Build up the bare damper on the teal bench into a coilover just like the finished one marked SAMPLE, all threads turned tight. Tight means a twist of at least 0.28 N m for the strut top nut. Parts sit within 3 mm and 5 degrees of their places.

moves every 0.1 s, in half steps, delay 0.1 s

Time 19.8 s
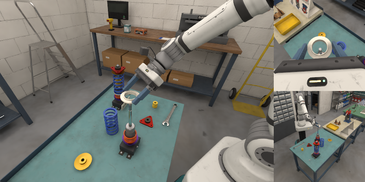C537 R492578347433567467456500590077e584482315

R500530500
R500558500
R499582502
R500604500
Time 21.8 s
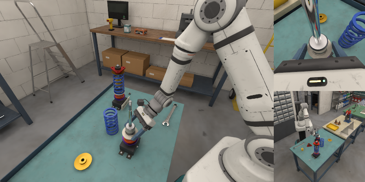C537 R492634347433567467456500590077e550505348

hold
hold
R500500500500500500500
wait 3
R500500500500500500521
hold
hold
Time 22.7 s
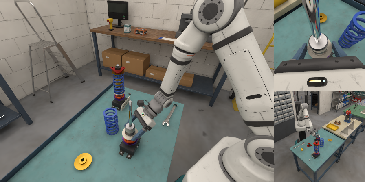C537 R492635347433567467456500590077e549506349

hold
hold
hold
hold
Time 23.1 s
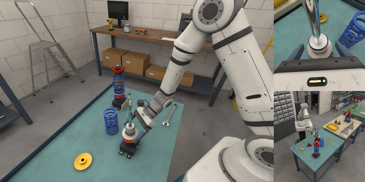C537 R492635347433567467456500590098e549506349

hold
R510496503
R522490511
R541478524500504500500
R555470537498508499500
R561466555498518499500
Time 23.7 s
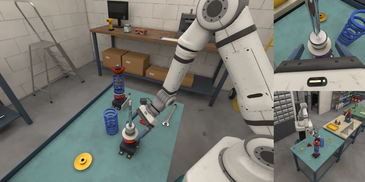C537 R498632350433567469457500591098e556502350

R559468570501526498500
R558474579501534498500
R555478584500536500500
R553484587500536500500
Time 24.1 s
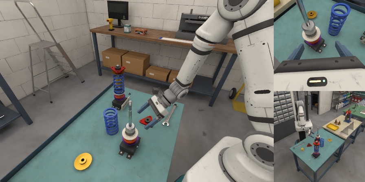C537 R509626362429567480473500596098e566498350

R551488591501536498500
R550494597501536498500
R550500600500536500500
R550510600500536500500
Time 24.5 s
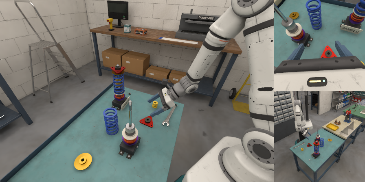C537 R521623384426567501502500600098e578497354

R548516599501538498500
R546526595501538498500
R545534592501536498500
R545544589501536498500
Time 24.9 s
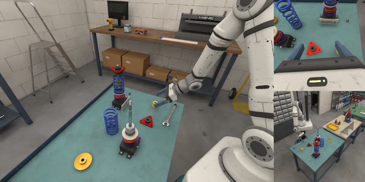C537 R530626401428567518525500597098e581500359

R541550585500536500500
R528556570500530500500
R513560552501522498500
R500548531501512498500
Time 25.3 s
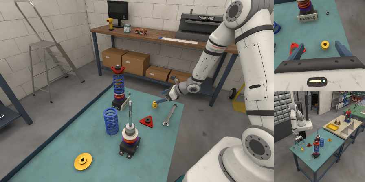C537 R539637418435568534547501588098e583508370

R495532513
R495516504
hold
hold
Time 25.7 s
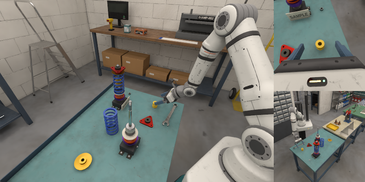C537 R538644423437568538552500585098e581515376

hold
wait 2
R496510502500500500460
R491522504
R485540510
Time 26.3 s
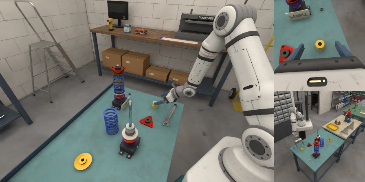C537 R538645423437568538552500585097e581515376

R481552512
R480552514
R483544509
R490530506
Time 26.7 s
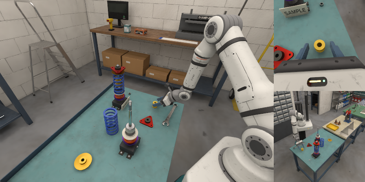C537 R534654425437568538552500586061e577524382

R492518505
R496508502
hold
hold
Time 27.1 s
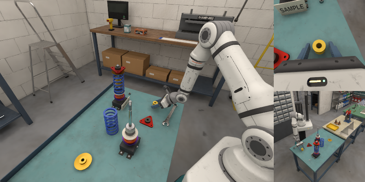C537 R533659426437568538552500586058e575528385

R500500500500500500460
R500500500500500500460
R500500500500500500460
R500500500500500500460
R500500500500500500461
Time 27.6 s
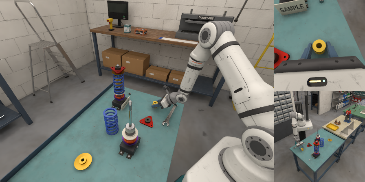C537 R533659426437568538552500586035e575528385

hold
hold
hold
R501486498
R499470497
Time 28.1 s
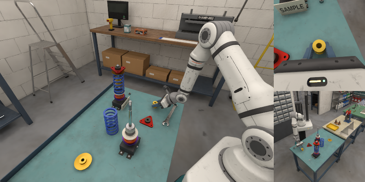C537 R533659426437568538552500586035e575528384

R492442486500494500500
R485424470500486500500
R476410453500478500500
R468408439500472500500
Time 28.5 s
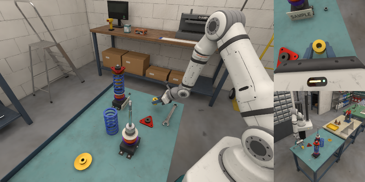C537 R531646422435568534546500589035e576519378

R464408435500470500500
R464408432500468500500
R465406433498468499500
R465406433497470501500
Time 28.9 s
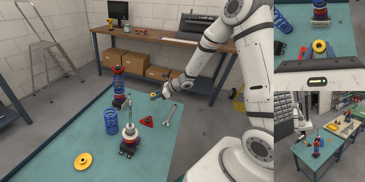C537 R522625407429568518524499597035e577500359

R467406434499472502500
R467408434499474502500
R467406434500476500500
R466406436500478500500
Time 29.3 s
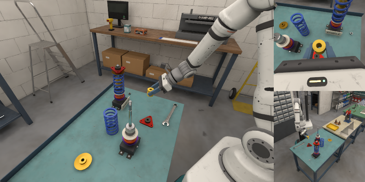C537 R515605394427568505506500600035e580490341

R468404437498480499500
R468406437498482499500
R467410434500482500500
R464416427499480502500
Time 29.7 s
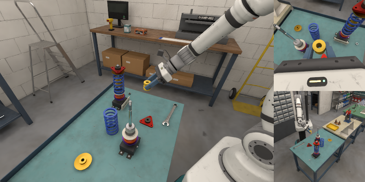C537 R509588382427569496494500600035e584485327

R460426418499476502500
R454442410499472502500
R450462400500468500500
R450480400500466500500
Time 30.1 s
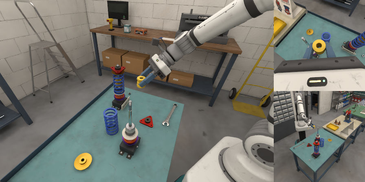C537 R500574365429568483477499597035e588482314

R457496412497468501500
R466508428497474501500
R479520457499484502500
R491524480
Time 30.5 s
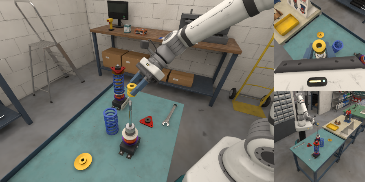C537 R492574348434568469457500590035e587482312

R499518495500498500500
R500506500
hold
hold
R500506500
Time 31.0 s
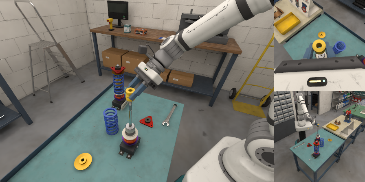C537 R491577347434568468456500590035e584482314

R500512500
R500516500
R500518500
R500520500
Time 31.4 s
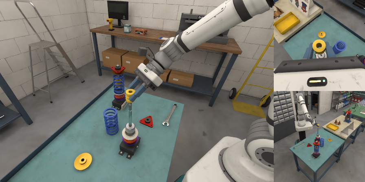C537 R491579347434568468456500590035e583482315

R500526500
R500534500
R500542500
R500544500
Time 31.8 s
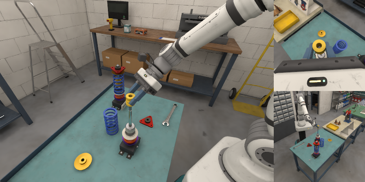C537 R491586347434568468456500590035e579484319

R500542500
R500542500
R500548500
R500558500
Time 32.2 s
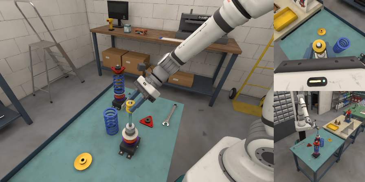C537 R491595346434568468456500590035e574486324

R500568500
R501574498
R501572498
R500558500
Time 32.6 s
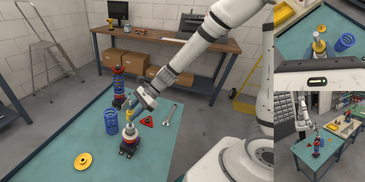C537 R491607346435568468456500590035e567489330

R500540500
R500524500
R500516500
hold
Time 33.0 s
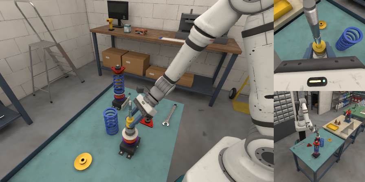C537 R491617346435569468456500590035e561494336

R500502500499500502500
hold
hold
R500500500500500500523
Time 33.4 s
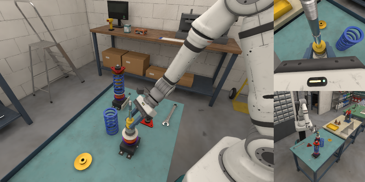C537 R491618346434568468456500590035e560495337

hold
hold
hold
hold
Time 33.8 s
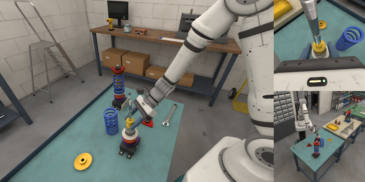C537 R491618346434568468456500590054e560495337

hold
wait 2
R510494503500500500540
R520488510
R537476524
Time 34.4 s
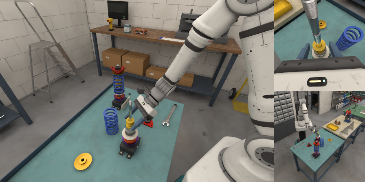C537 R493617347434568468456500590069e562494337

R546468539
R545464562
R530466578500502500500
R500476586
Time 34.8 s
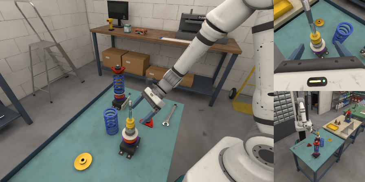C537 R501611357434568468456500590098e568491337

R470490582500502500500
R441506572500504500500
R421516558
R410526537499504502500
